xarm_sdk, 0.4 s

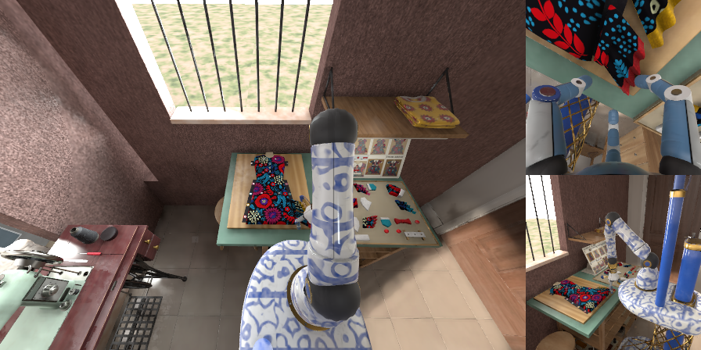R 332 -61 40, -12 7 -99, 1 -100 -7, 70, tips 0 -43 147, 37 21 146, -37 22 147. Base. Head 0 52. Camera 16 151 829, 62 0 -78, 0 -100 0
arm.set_servo_cartesian([332.1, -60.8, 40.0, -175.9, 7.1, 0.8])
arm.set_gripper_position(417)
arm.move_thumb(0.0, -42.8, 146.6)
arm.move_index(37.3, 21.4, 146.4)
arm.move_middle(-37.0, 21.5, 146.8)
base.move(0.0, 0.0, 0.0)
head.move(0.1, 51.6)

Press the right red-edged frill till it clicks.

arm.set_servo_cartesian([333.2, -57.2, 39.6, -175.9, 7.1, 0.8])
arm.move_thumb(0.0, -43.2, 146.4)
arm.move_index(36.7, 21.8, 146.5)
arm.move_middle(-37.7, 21.7, 147.3)
base.move(0.0, 0.1, 0.0)
head.move(0.2, 51.6)
